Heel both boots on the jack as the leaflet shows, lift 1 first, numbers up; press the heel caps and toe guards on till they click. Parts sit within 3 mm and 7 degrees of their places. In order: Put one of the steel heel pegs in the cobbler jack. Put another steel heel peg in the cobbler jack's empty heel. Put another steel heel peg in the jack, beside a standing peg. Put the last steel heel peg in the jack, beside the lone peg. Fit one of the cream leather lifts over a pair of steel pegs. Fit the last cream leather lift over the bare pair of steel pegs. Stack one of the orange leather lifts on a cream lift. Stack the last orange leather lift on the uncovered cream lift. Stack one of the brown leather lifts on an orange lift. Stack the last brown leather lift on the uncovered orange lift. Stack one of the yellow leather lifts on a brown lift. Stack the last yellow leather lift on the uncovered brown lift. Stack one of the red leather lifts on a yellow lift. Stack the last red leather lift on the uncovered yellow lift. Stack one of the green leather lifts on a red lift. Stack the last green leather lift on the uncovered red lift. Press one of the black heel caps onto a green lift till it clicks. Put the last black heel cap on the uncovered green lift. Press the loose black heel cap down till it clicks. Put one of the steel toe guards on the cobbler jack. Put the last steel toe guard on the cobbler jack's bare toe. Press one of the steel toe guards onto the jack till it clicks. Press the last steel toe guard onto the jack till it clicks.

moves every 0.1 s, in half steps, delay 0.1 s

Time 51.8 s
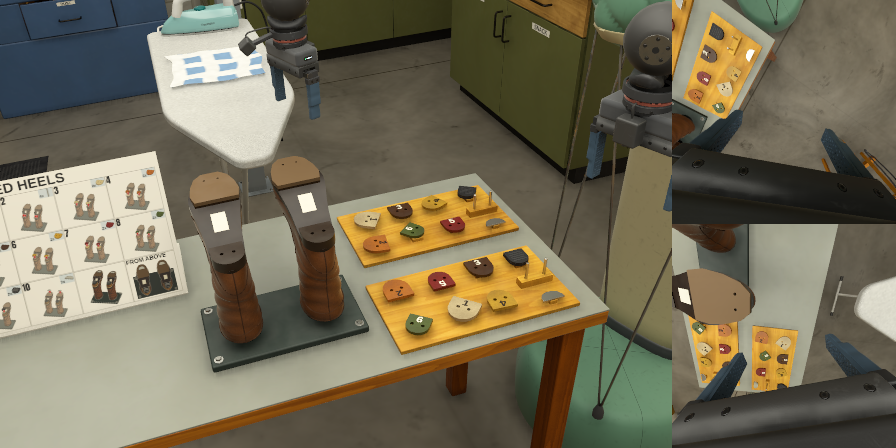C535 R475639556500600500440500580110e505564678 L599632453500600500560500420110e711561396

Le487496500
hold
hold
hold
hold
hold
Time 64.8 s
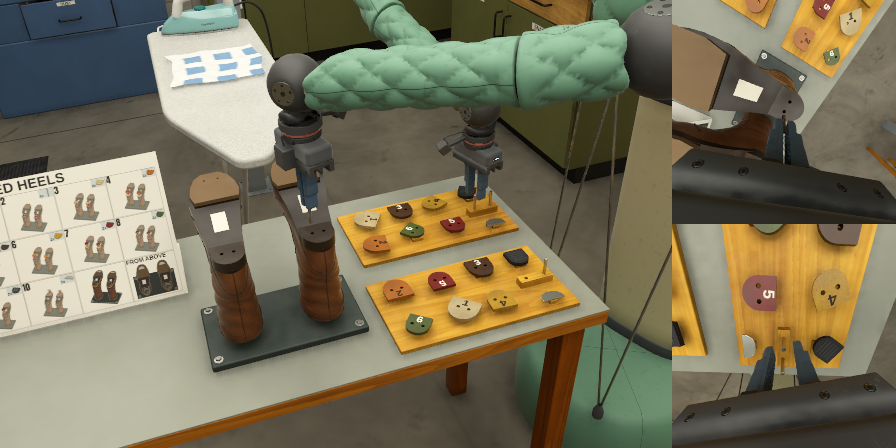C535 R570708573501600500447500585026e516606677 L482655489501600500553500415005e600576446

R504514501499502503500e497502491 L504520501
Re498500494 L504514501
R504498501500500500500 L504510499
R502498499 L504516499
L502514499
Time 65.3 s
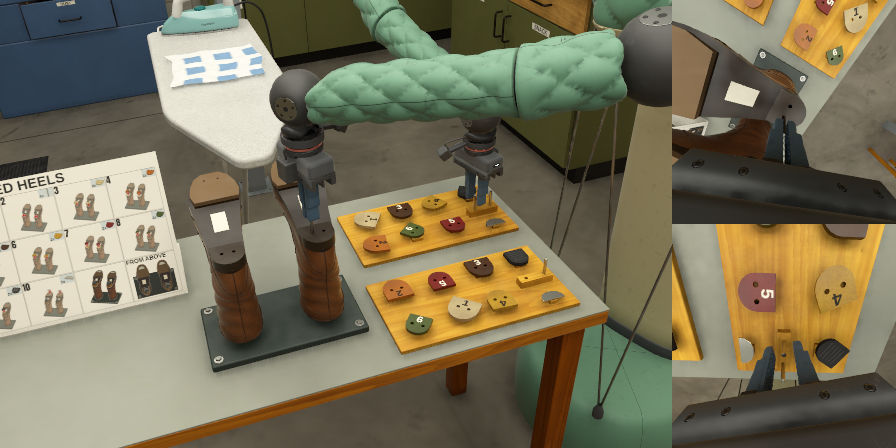C535 R570711573500600500447500585026e516607676 L482660489500600500553500415005e600579447

L502504499
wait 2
R504498501500500500474
hold
R502498499
hold
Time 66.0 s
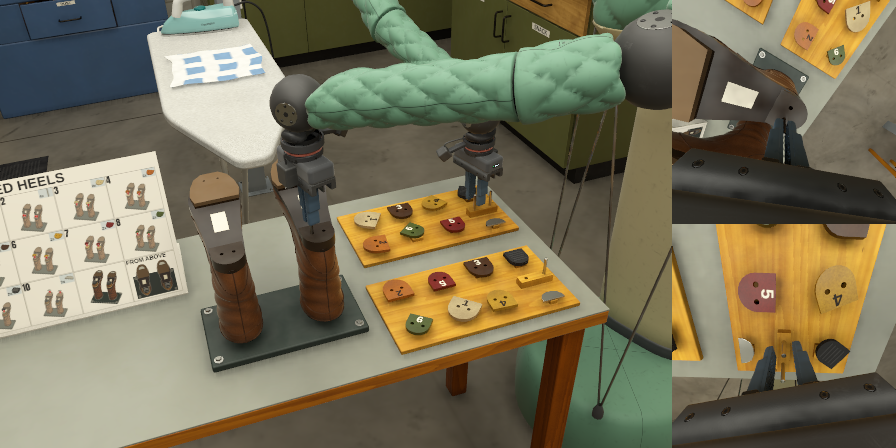C535 R570711573500600500447500585013e516607676 L482661489500600500553500415005e600580448

hold
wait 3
L504496501
hold
hold
hold
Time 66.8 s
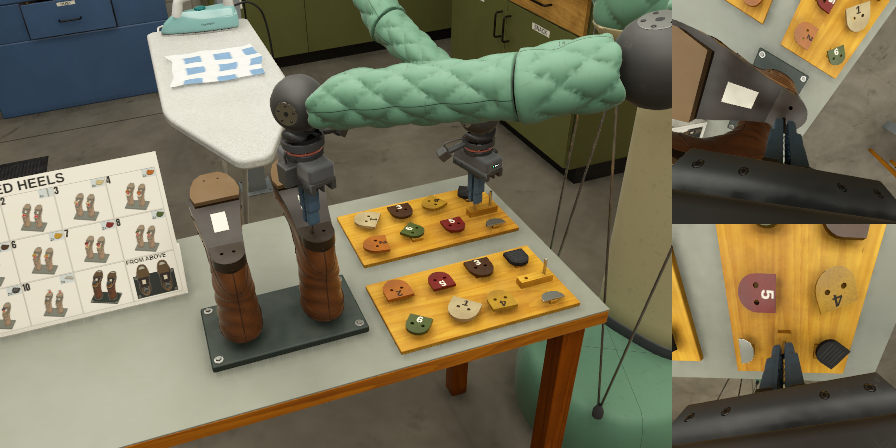C535 R570711573500600500447500585005e516607675 L482661489500600500553500415005e600580447

R502492499 L504496499500500500515
R502482499
R502458499
R499434498 L503494501
R490410491 L504484499
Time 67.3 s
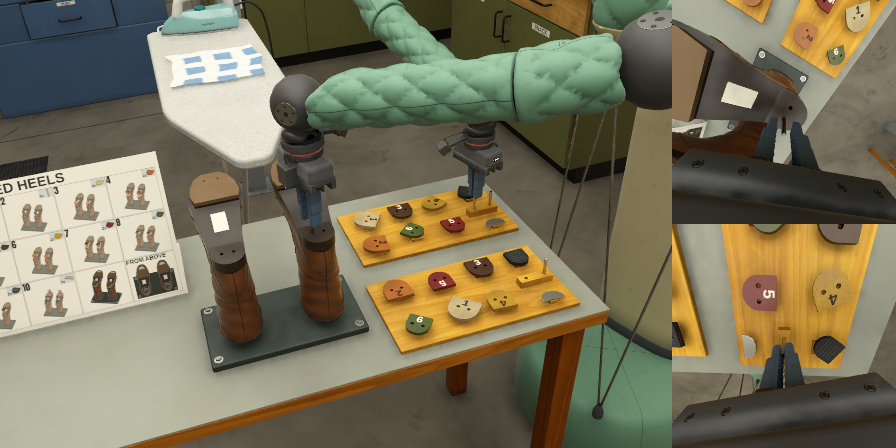C535 R570706573500600500447500585005e516606676 L482661489501600500553499415020e600580447

R475398484 L506472500
R453392470 L513452500
R431390457 L525438506501500502506
R415390452e472430487 L552452509
R406390451 L578476514
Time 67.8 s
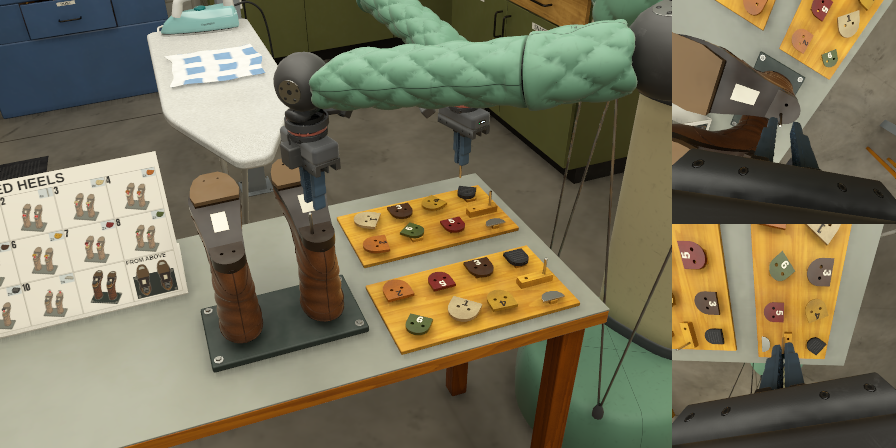C535 R558679566500600500447500585005e511593678 L485651490500600500553500415020e602575444

R400388453501500502500 L595492517
R397388456 L606494521
R398392460 L610496522
R398400460 L610498522
R400420458 L610500522
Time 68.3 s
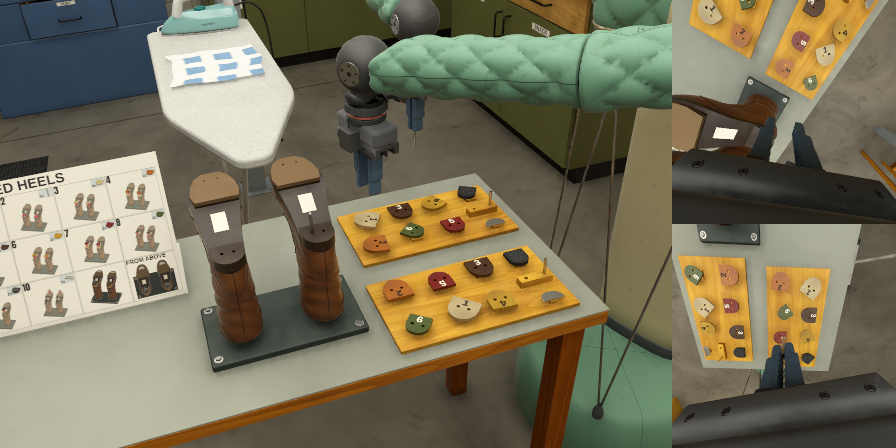C535 R531651555500600500447500585005e506577677 L510650495499600500553500415026e616573429

R403444454e483476464 L608500523
R403468450e481486454 L610500522
R406486447e481498443 L610498522
R411496443e482506438 L609500520
R414496440e482506432 L608504523
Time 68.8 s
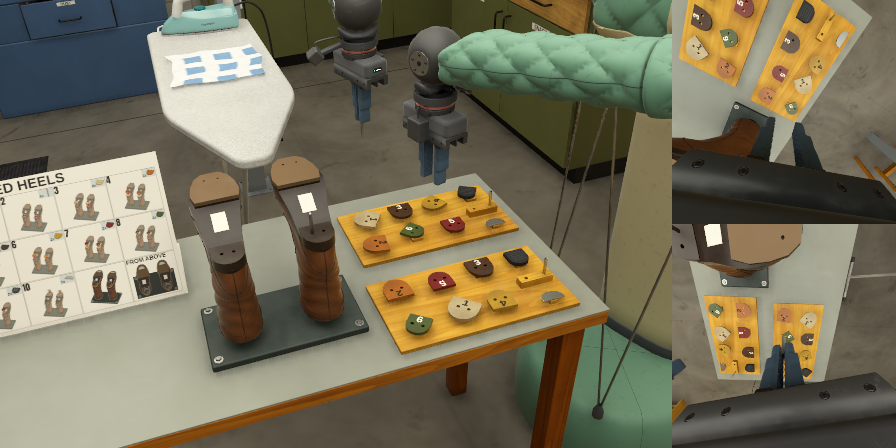C535 R505641542500600500447500585005e502571669 L538650500499600500553500415026e631574418

R419498434e482506426 L611524524
R421498429 L611544524
R426498425 L610570522
R428498420 L612592521
R431498414 L610604522
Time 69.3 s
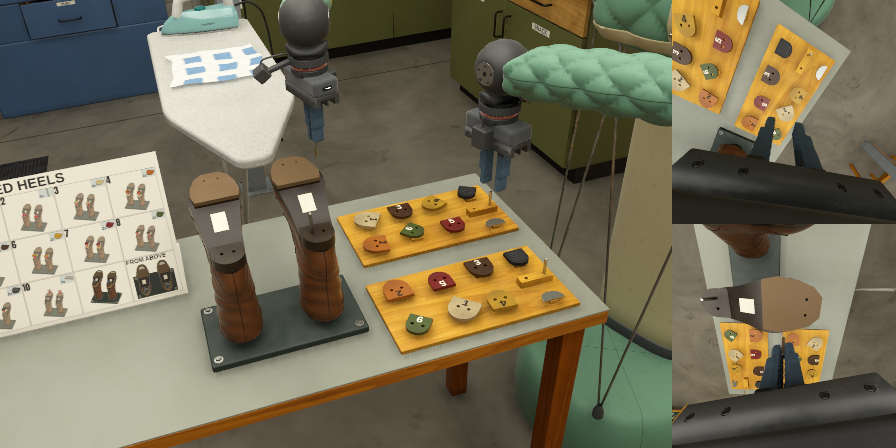C535 R483641524500600500447500585005e498571651 L566661506499600500553500415026e644580412

R433498409 L608606523
R436498411 L599606520
R435498409 L590604519
R436498411 L564594513
R436498412 L539578507
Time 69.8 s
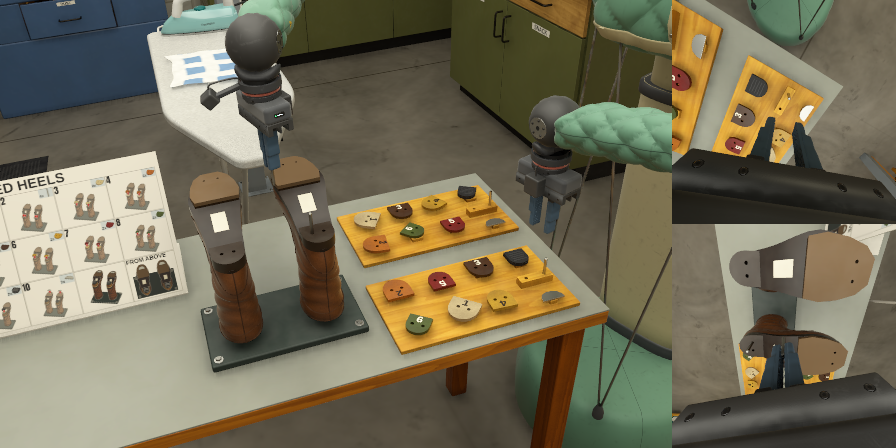C535 R465641501501600500447500585005e497573626 L591689511500600500553500415026e658597411

R433498416 L518554504
R431498421 L507530502
R438498433 L503510501
R449498446
R469496467
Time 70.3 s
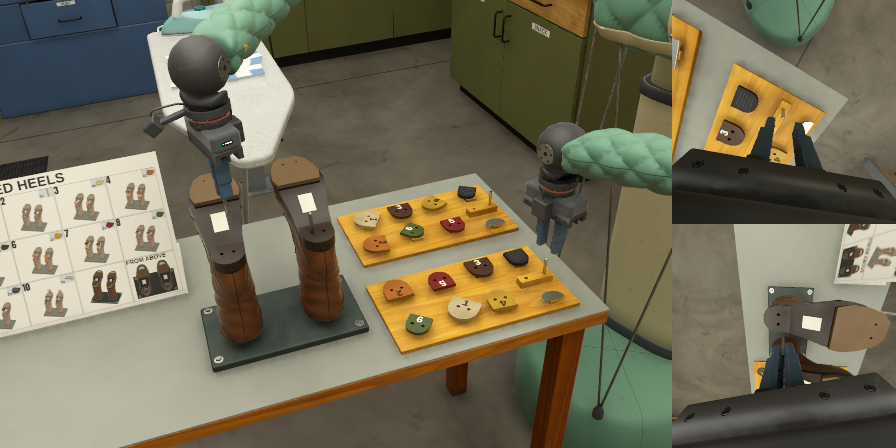C535 R447641481501600500447500585005e500572599 L594700511500600500553500415026e661604413

R486496486
R497496497
hold
hold
hold
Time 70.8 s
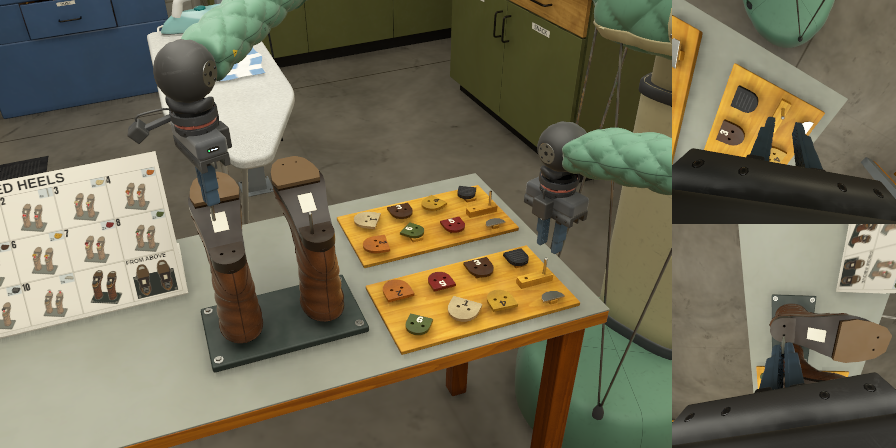C535 R444641477500600500447500585005e502572591 L594700511500600500553500415026e661604413

hold
hold
L501498502
R501494504 L499498504
hold
L501498502
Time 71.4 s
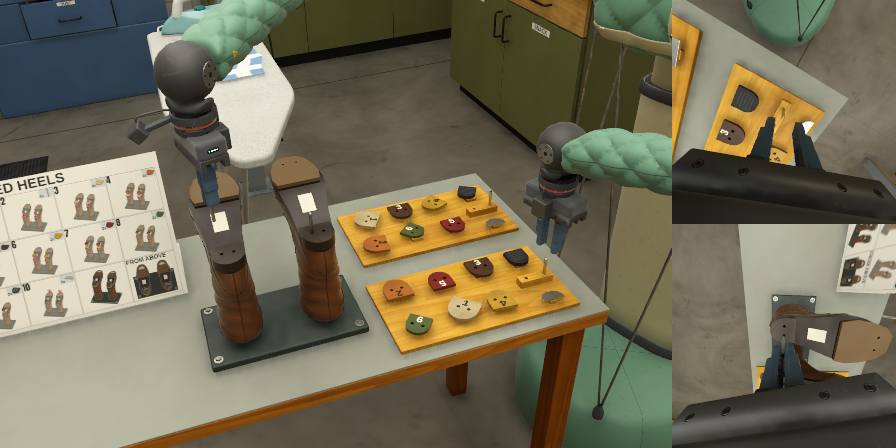C535 R444641477500600500447500585005e502572591 L594700511500600500553500415026e661604413

hold
hold
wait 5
R503502503 L503500501
R503510503 L503504501
R503528501 L503514501
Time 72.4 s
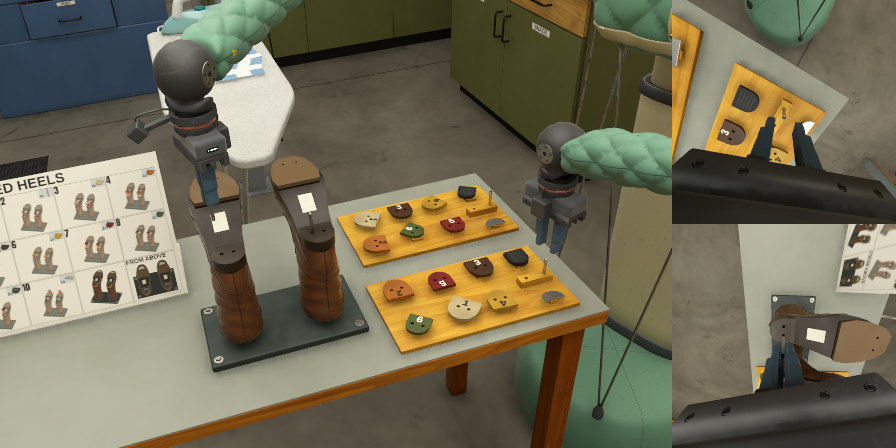C535 R444641477500600500447500585005e502572591 L593700512500600500553500415026e660605413

R504542501 L503526501
R504554501 L503534501
R503556501 L503536501
R503546501 L503532501
R503534501 L503526501
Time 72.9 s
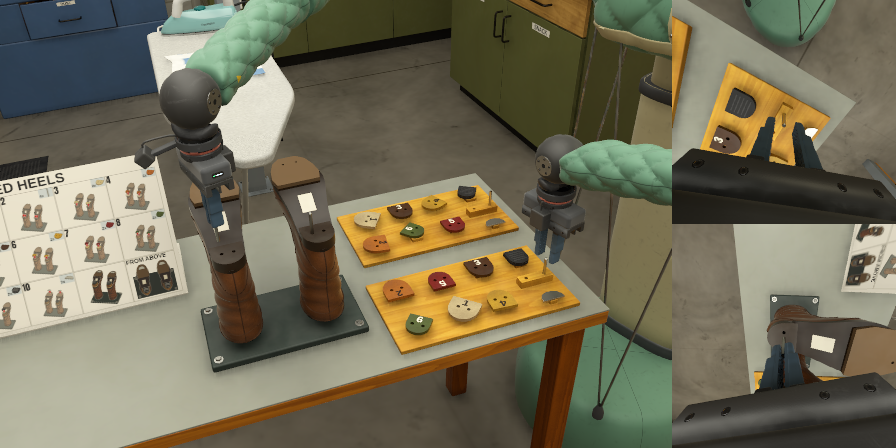C535 R444653477500600500447500585005e503578589 L594707512500600500553500415026e661608415

R503522503 L503514501
R503514503 L503504501
R503510503 L503500501
R503514501
R503516501
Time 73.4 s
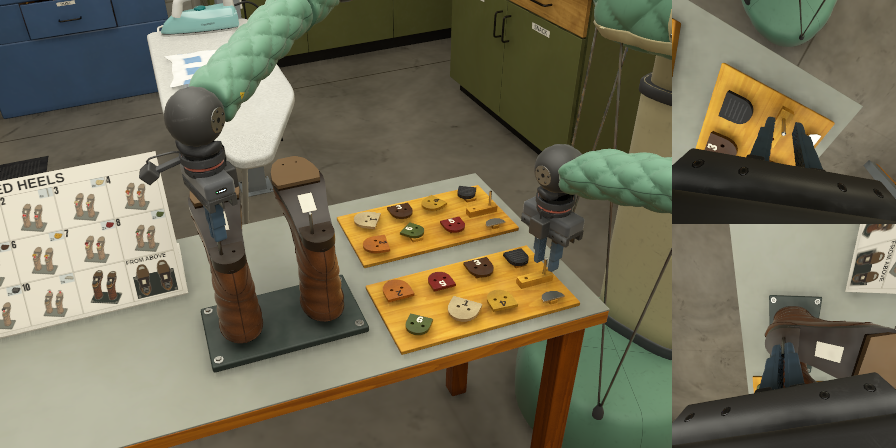C535 R444659477500600500447500585005e504580588 L594711512500600500553500415026e661610416

R502504499
R503498501
L503498501500500500474
hold
hold
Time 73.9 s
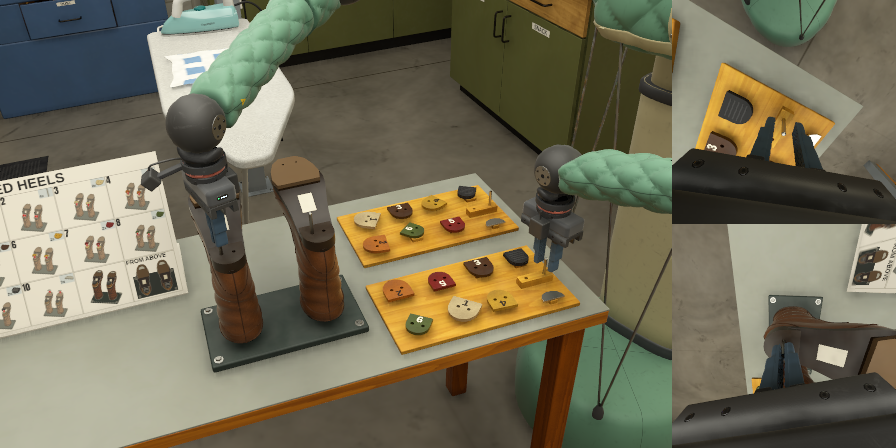C535 R444662477500600500447500585005e505582588 L594711512500600500553500415026e661610416

hold
hold
hold
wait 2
R503496503
hold
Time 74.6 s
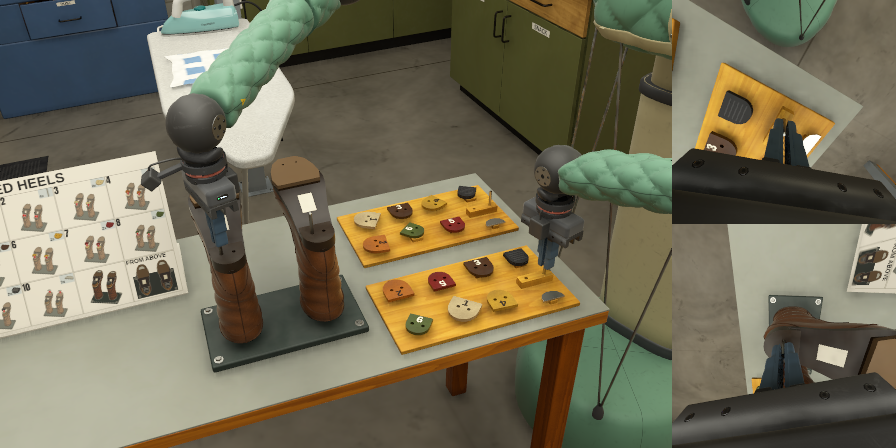C535 R444662477500600500447500585005e505582588 L594711512500600500553500415005e661610416

hold
hold
R503496503
hold
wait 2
R503496503500500500515 L501492502
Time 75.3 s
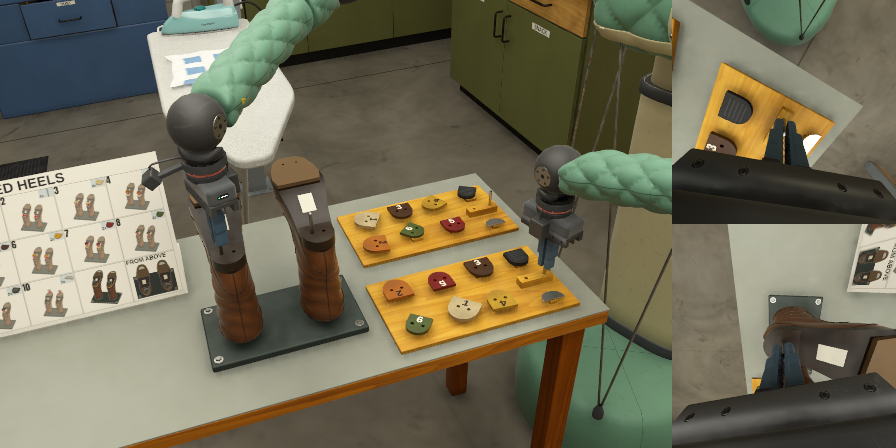C535 R444662478500600500447500585005e504581589 L594711512500600500553500416005e661610416

L501482502
L501458502
R504494501 L498434501
R502486499 L487410498
R502474499 L471398496
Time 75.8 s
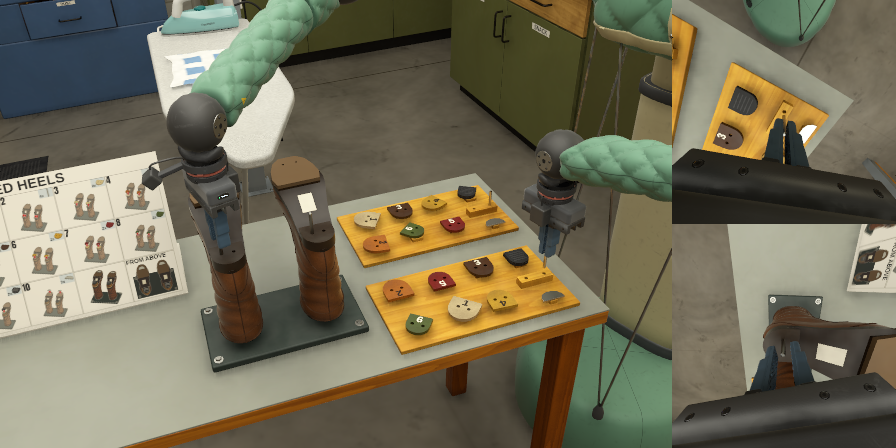C535 R444661478500600500447500585020e504581589 L593702511500600500553500416005e661607414

R506448506 L441390489
R514430516500500500506 L421392486
R530432536 L405390483
R550452556 L400390483
R562472577 L394388483
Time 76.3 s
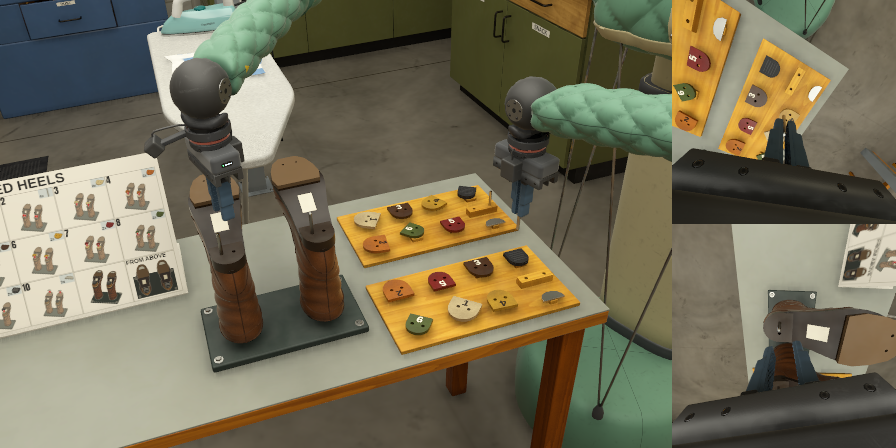C535 R448648482499600500447500585026e501576596 L574674508500600500553500415005e652591412

R567490591 L393390481
R565498602 L393392479
R561498603 L397400480
R559498610 L396416478e437454527
R557500611 L398442477e439466531
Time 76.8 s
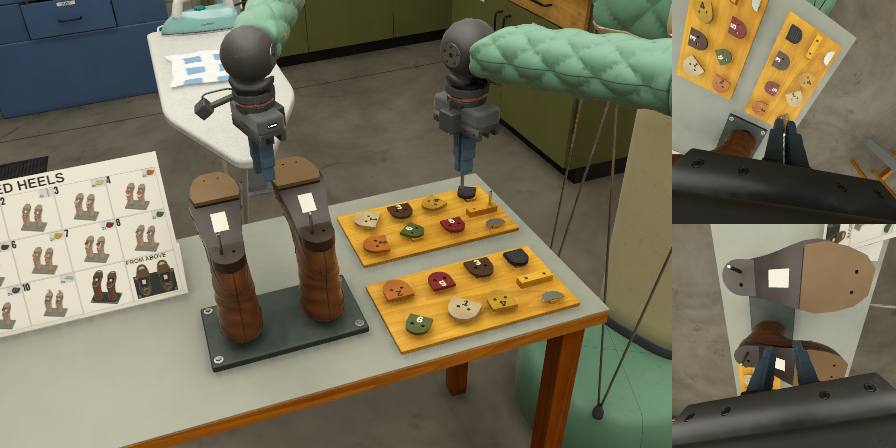C535 R464646506499600500447500585026e497574626 L546647503500600500553500415005e637576415

R557500611 L396468478
R558498609 L397488480
R563498603 L398496477
R568498599 L398498475
R573498590 L398498477
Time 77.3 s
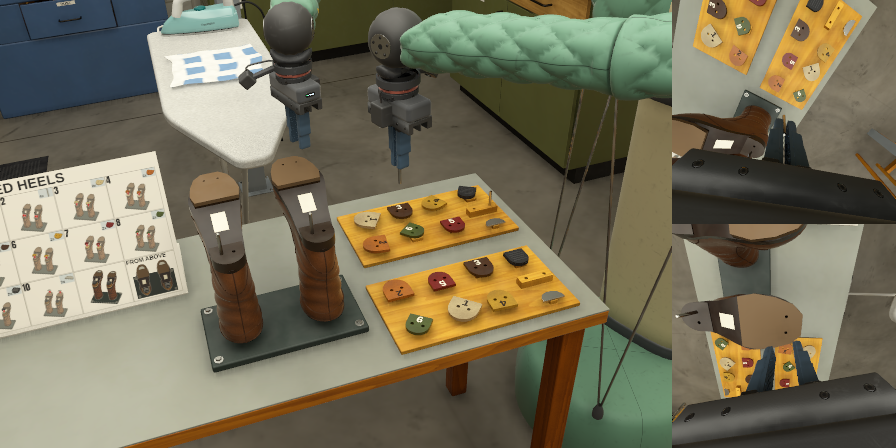C535 R479646534499600500447500585026e500573656 L519641497501600500553500415005e623570423

R579498584 L398498477
R586498573e520496561 L401498479
R591498565e519496553 L405498479
R596498554e517498547 L426498484
R603498550e516502539 L449498489
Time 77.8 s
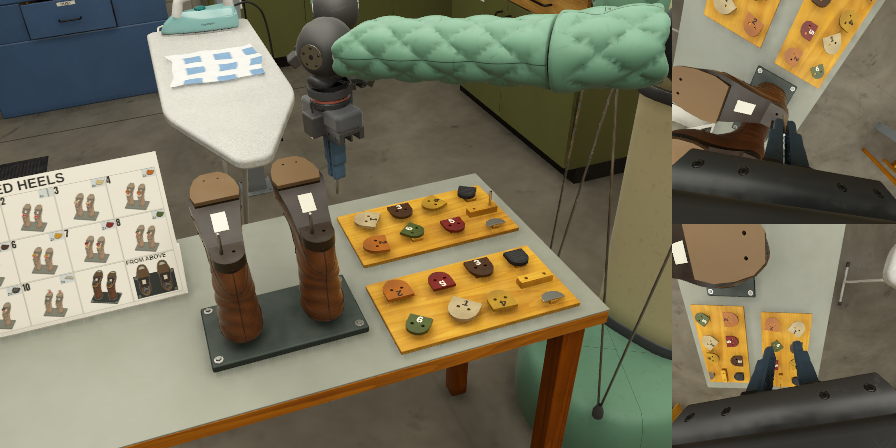C535 R499646554499600500447500585026e506571678 L492641492501600501553500415005e608570436

R608498540e512504528 L476498492
R613500531
R620508525 L501498497
R622518520
R625546516
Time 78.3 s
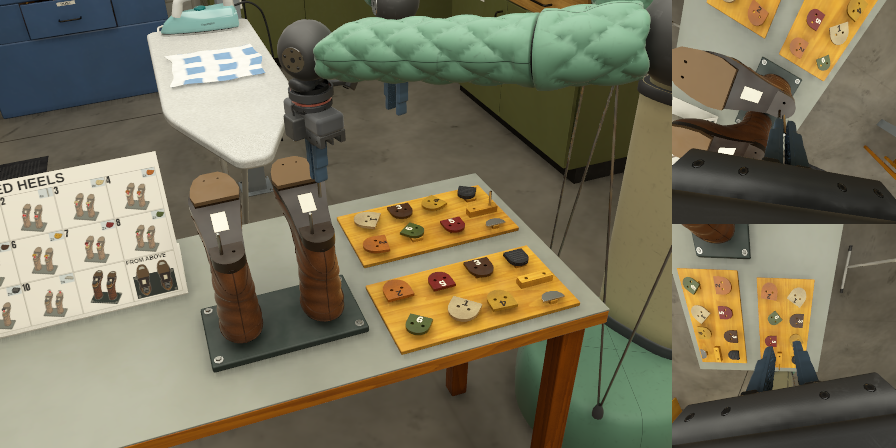C535 R528647563499600500447500585026e510572686 L487641491500600500553500415005e604570440

R621570516
R626594518e500560470
R623602522
R616604526
R612604532
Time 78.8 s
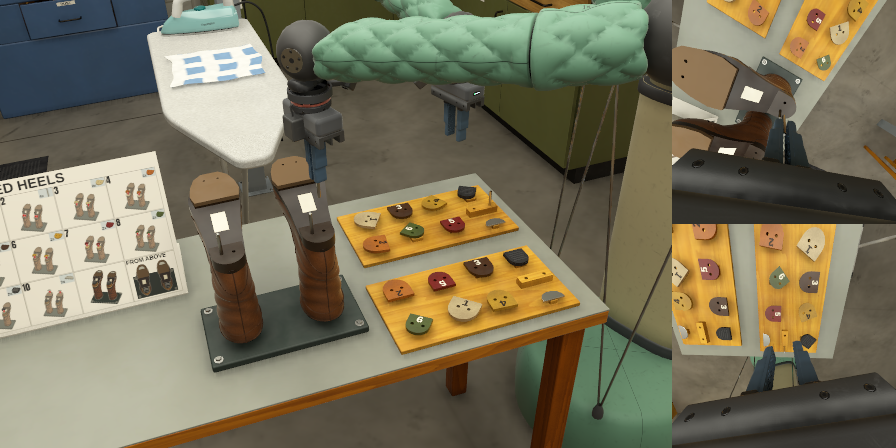C535 R559669568499600500447500585026e510585681 L486641491500600500553500415005e603570441

R600606536
R580602533
R552592526e517548494
R528574513e510530492
R512546504
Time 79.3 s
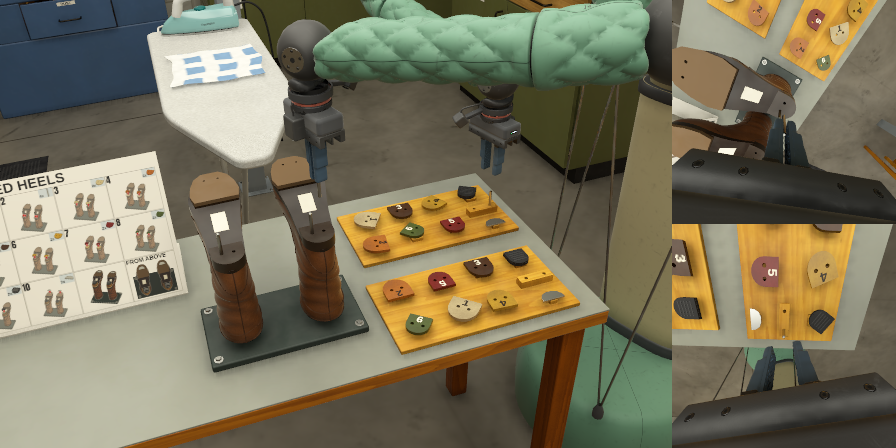C535 R579695576500600500447500585026e516604678 L487641491500600500553500415005e603570441

R506522500
hold
hold
hold
R503498501
hold
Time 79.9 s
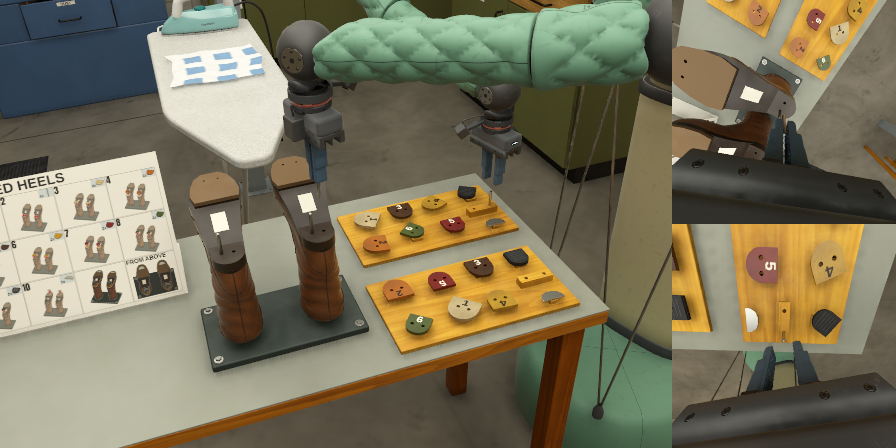C535 R579700576500600500447500585026e517607677 L487641491500600500553500415005e603570441

R502500499 L506496498
hold
hold
hold
hold
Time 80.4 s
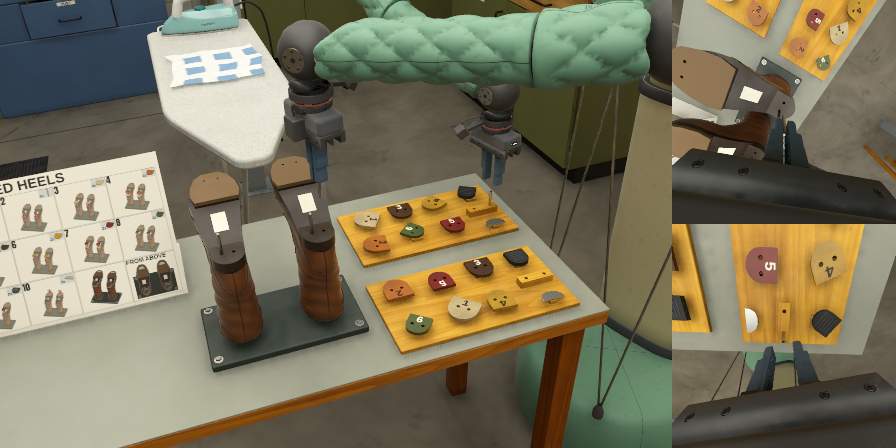C535 R579700576500600500447500585026e517607677 L487641490500600500553500415005e603570441

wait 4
R504500499 L504500501
R504504499 L504508501
R504514501 L504528499
R503524501 L502544499
R503534501 L503556501
R502536499 L504556501
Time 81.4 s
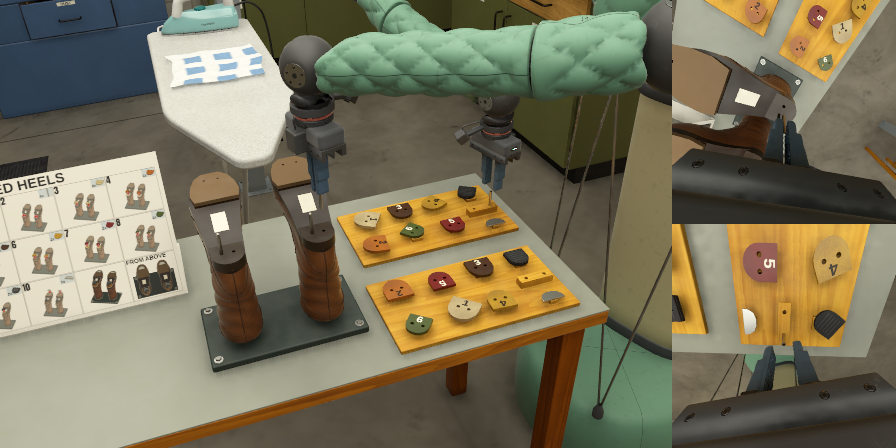C535 R579704576500600500447500585026e517608677 L487648490500600500553500416005e603573441

R504532499 L504546501
R502526499 L504534499
R503514501 L504522499
L504516501
L503510501
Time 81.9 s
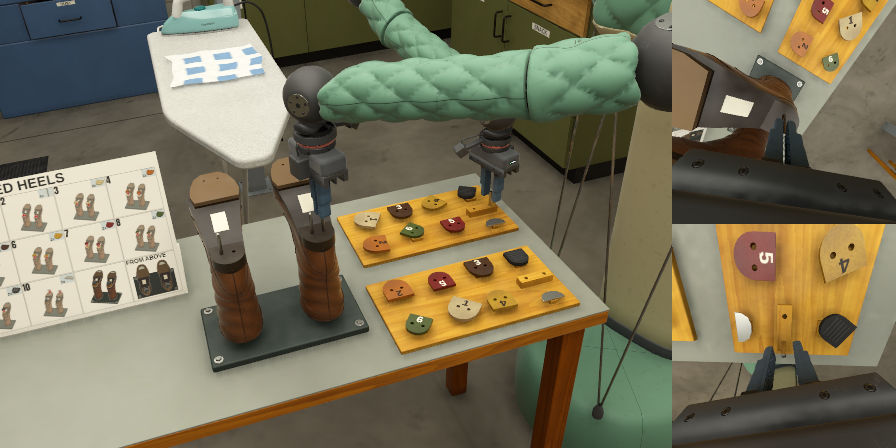C535 R579711576500600500447500585026e518612676 L487659490500600500553500415005e603579443

R502498499 L504510499
L504508499
L504504499
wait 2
R502498499500500500474
hold
